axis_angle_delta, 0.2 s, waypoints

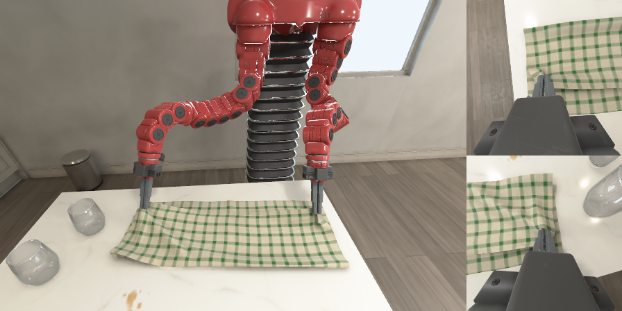R 611 -583 55, 49 -16 -86, -31 -95 0, 2. L 674 -32 56, 52 -4 -85, -7 -100 0, 2. Camera 1119 -306 582, -82 3 -57, 5 100 -2

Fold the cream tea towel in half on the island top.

right position: 1.1 -0.1 3.1; rotation: -0.22 -0.71 0.66 5.3; gripper: 0.0
left position: -0.9 0.1 3.0; rotation: 0.15 -0.74 -0.65 2.3; gripper: 0.0
